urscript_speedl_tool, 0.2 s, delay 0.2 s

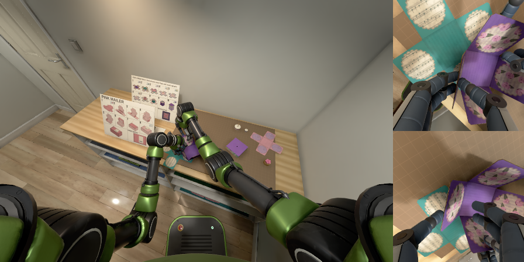R -70 717 517, 17 95 -25, 68 -30 -67, 45, tips 0 -32 146, 12 30 147, -12 31 147. L -93 717 407, 14 98 11, 85 -17 50, 0, tips 0 6 146, 12 -7 146, -12 -8 147. Base. Head 0 52. Camera 807, 0 79 62, 100 0 0

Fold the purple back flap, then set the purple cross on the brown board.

speedl(in_tool([-0.025, 0.121, 0.017, 0.01, 0.01, 0.00]), a=5) # right
rq_move(167) # right
set_thumb([0.000, 0.000, 0.000]) # right
set_index([0.000, 0.000, 0.000]) # right
set_middle([0.000, 0.000, 0.000]) # right
speedl(in_tool([-0.002, 0.000, -0.001, 0.00, 0.00, 0.00]), a=5) # left
rq_move(255) # left
set_thumb([0.000, 0.000, 0.000]) # left
set_index([0.000, 0.000, 0.000]) # left
set_middle([0.000, 0.000, 0.000]) # left
set_base([0.000, 0.000, 0.00])
set_head([0.00, 0.00])
